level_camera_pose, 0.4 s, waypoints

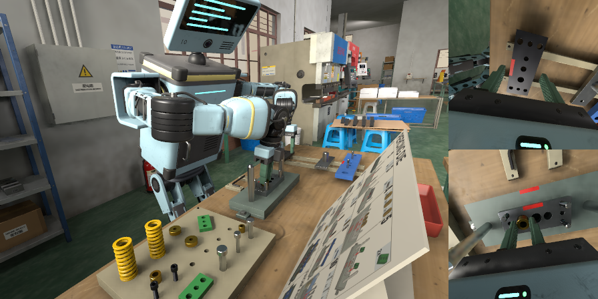R 118 309 686, -10 99 7, 59 0 81, 25. L 268 321 1041, 0 100 0, 81 0 -59, 72. Base. Camera 377, -2 28 96, 100 6 0
R530577421490599507559500581025 L567580510500600500581500441072 B500500500

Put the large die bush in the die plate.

R530578421491599506559500581000 L567580510501600501581500441072
